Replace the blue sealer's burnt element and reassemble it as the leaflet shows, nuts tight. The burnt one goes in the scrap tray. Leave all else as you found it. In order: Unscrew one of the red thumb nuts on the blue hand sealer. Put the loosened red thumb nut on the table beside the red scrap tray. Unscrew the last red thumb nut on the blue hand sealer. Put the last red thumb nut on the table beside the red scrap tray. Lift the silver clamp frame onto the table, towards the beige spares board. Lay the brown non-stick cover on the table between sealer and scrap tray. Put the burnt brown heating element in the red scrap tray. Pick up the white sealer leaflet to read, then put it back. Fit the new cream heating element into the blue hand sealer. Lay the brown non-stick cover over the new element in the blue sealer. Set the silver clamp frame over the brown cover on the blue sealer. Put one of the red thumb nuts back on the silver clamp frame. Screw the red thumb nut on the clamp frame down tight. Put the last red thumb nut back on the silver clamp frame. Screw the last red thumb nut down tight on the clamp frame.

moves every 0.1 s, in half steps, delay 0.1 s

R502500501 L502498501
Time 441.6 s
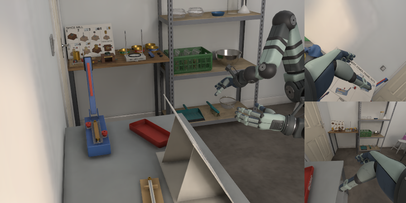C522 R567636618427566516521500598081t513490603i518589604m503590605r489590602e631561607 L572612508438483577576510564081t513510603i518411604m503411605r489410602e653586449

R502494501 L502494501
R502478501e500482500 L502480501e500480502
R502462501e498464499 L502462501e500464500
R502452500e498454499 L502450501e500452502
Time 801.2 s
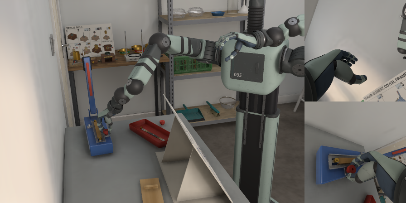C522 R442667588500600500414500551022t513519605i520554606m505554606r492536547e503577612 L558576548427564477560577521049t512492604i517430605m504430605r489429602e676551549

R502498501498410500500t500494500i499508500m500508500r500499502
R502498501498408500500t500496500r500499504
R502498501498410499500t500499500i500504500m500504500r500499504
R500498500498416499500t500502500r500499505
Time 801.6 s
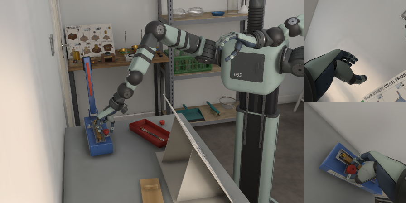C522 R442667588500600501400500491033t513515605i520561606m505561606r492535549e499568626 L558576548427564477560577521049t512492604i517430605m504430605r489429602e676551549

R500498500498422500500r500499504
R502498501500422500500r500499503
R504498501500416500500
R502498500498410500500r500500501
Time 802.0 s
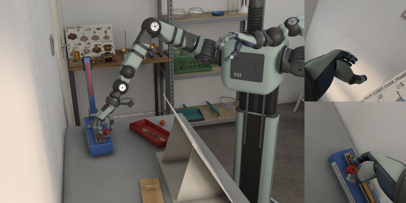C522 R442667588500600500423500437033t513517605i520562606m505562606r492534554e496567638 L557576548427564477561577521049t512492604i517430605m504430605r489429602e676551549

R502498501498404500500
R502500501500402500500
R502498500500404500500
R502498500498414500500
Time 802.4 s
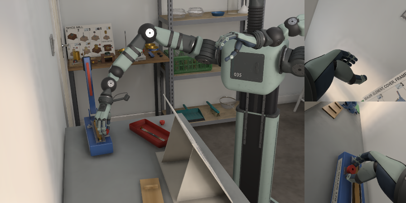C522 R442667588500600500480500402032t513517605i520562606m505562606r492534555e491576643 L557576548427564477561577521049t512492604i517430605m504430605r489429602e676551549

R504498501498428500500
R505498505500456500500
hold
hold
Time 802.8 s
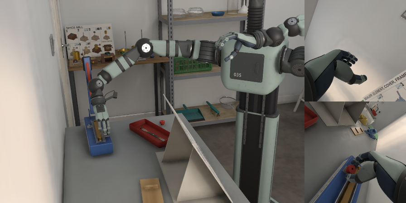C522 R442667588499600500531500405032t513517605i520562606m505562606r492534555e487591642 L557576548427564477561577521049t512492604i517430605m504430605r489429602e676551549

hold
hold
hold
Rt500504500i500494500m500496500
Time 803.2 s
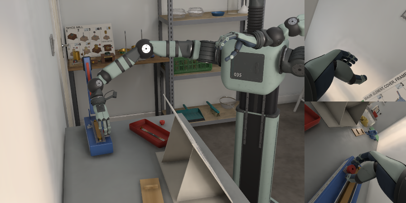C522 R442667588500600500531500405032t513517605i520562606m505562606r492534555e487591642 L558576548427564477560577521049t512492604i517430605m504430605r489429602e676551549

R502498501500502500500t500506500i500493500m500494500
R504498501500504500500i500493500m500494500
R504496501500506500500t500505500m500495500
R504496499500518500500t500505499i499496499m500498499
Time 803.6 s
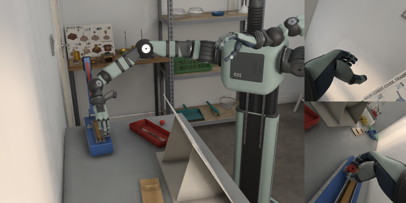C522 R442667588500600500530500405023t513521605i520556606m505557606r492534555e487591642 L557576548427564477561577521049t512492604i517430605m504430605r489429602e676551549

R504498499500534500500t501511497i499493498m500496498r500500498
R504498499500558500500t502515495i499492497m500495497
R504496499500578500500r500500497e518428506
R504496499500594500500t503516495i498492497
